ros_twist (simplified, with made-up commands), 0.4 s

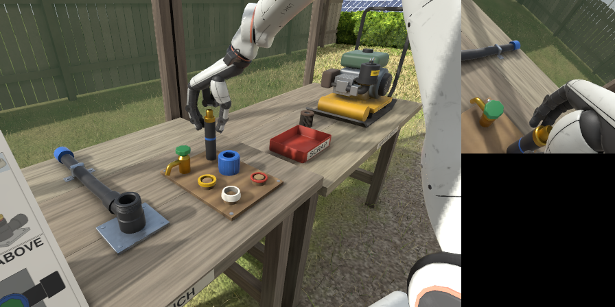R 729 -5 123, 0 -1 -100, 82 57 -1, 41, tips 22 35 177, 34 97 178, 9 97 178, -14 58 94, -31 56 85. Base. Camera 41 266 427, 79 -39 -48, -44 -90 0

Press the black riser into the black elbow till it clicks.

twist: {linear: {x: -0.001, y: 0.000, z: -0.056}, angular: {x: 0.00, y: 0.00, z: 0.00}}
gripper: {position: 0.041}
thumb: {thumb_x: 0.000, thumb_y: 0.000, thumb_z: 0.000}
index: {index_x: 0.000, index_y: 0.000, index_z: 0.000}
middle: {middle_x: 0.000, middle_y: 0.000, middle_z: 0.000}
ring: {ring_x: 0.000, ring_y: 0.000, ring_z: 0.000}
little: {little_x: 0.000, little_y: 0.000, little_z: 0.000}
cmd_vel: {linear: {x: 0.000, y: 0.000}, angular: {z: 0.000}}
